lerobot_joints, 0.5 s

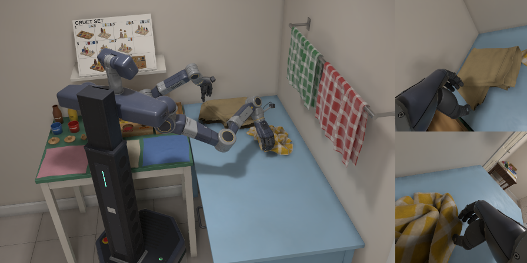R joints 67 69 -66 61 25 -111 108, 412 -624 823, 4 0 -100, -64 -77 -3, 40, tips 15 19 124, 21 74 125, 4 74 125, -13 75 121, -28 77 110. L joints -40 81 -31 43 3 -95 50, 535 -231 973, 0 -1 -100, -100 6 0, 49, tips 15 -15 124, 21 -78 125, 4 -78 126, -13 -79 122, -28 -80 109. Torso joints 471. Base. Camera -1299 -1030 2117, 74 35 -57, 40 -92 -4
{"right_j1.pos": 67.2, "right_j2.pos": 69.1, "right_j3.pos": -65.9, "right_j4.pos": 60.8, "right_j5.pos": 24.9, "right_j6.pos": -110.8, "right_j7.pos": 107.5, "right_grip.pos": 42, "right_thumb_x.pos": 14.6, "right_thumb_y.pos": 19.3, "right_thumb_z.pos": 124.1, "right_index_x.pos": 20.7, "right_index_y.pos": 74.5, "right_index_z.pos": 125.3, "right_middle_x.pos": 4.1, "right_middle_y.pos": 74.3, "right_middle_z.pos": 125.4, "right_ring_x.pos": -12.8, "right_ring_y.pos": 74.9, "right_ring_z.pos": 121.4, "right_little_x.pos": -28.0, "right_little_y.pos": 76.7, "right_little_z.pos": 109.5, "left_j1.pos": -39.8, "left_j2.pos": 81.0, "left_j3.pos": -30.6, "left_j4.pos": 42.9, "left_j5.pos": 3.5, "left_j6.pos": -95.3, "left_j7.pos": 50.1, "left_grip.pos": 51, "left_thumb_x.pos": 14.7, "left_thumb_y.pos": -14.8, "left_thumb_z.pos": 124.5, "left_index_x.pos": 20.9, "left_index_y.pos": -78.4, "left_index_z.pos": 125.2, "left_middle_x.pos": 4.3, "left_middle_y.pos": -78.4, "left_middle_z.pos": 125.7, "left_ring_x.pos": -12.6, "left_ring_y.pos": -78.6, "left_ring_z.pos": 121.8, "left_little_x.pos": -28.0, "left_little_y.pos": -80.5, "left_little_z.pos": 109.3, "t1.pos": 471.4, "forward.pos": 0.0, "left.pos": 0.0, "turn_left.pos": 0.0}

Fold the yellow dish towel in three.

{"right_j1.pos": 67.4, "right_j2.pos": 66.2, "right_j3.pos": -67.4, "right_j4.pos": 59.2, "right_j5.pos": 24.1, "right_j6.pos": -107.0, "right_j7.pos": 109.0, "right_grip.pos": 42, "right_thumb_x.pos": 15.4, "right_thumb_y.pos": 19.5, "right_thumb_z.pos": 123.8, "right_index_x.pos": 21.3, "right_index_y.pos": 74.1, "right_index_z.pos": 126.0, "right_middle_x.pos": 4.4, "right_middle_y.pos": 74.7, "right_middle_z.pos": 125.5, "right_ring_x.pos": -12.0, "right_ring_y.pos": 74.5, "right_ring_z.pos": 121.3, "right_little_x.pos": -27.9, "right_little_y.pos": 76.5, "right_little_z.pos": 109.5, "left_j1.pos": -39.8, "left_j2.pos": 80.9, "left_j3.pos": -30.6, "left_j4.pos": 42.7, "left_j5.pos": 3.4, "left_j6.pos": -95.0, "left_j7.pos": 50.1, "left_grip.pos": 51, "left_thumb_x.pos": 14.6, "left_thumb_y.pos": -14.5, "left_thumb_z.pos": 124.5, "left_index_x.pos": 20.9, "left_index_y.pos": -78.5, "left_index_z.pos": 125.3, "left_middle_x.pos": 4.3, "left_middle_y.pos": -78.2, "left_middle_z.pos": 124.9, "left_ring_x.pos": -12.2, "left_ring_y.pos": -78.4, "left_ring_z.pos": 121.4, "left_little_x.pos": -27.9, "left_little_y.pos": -80.5, "left_little_z.pos": 109.3, "t1.pos": 472.8, "forward.pos": 0.1, "left.pos": 0.0, "turn_left.pos": 0.0}
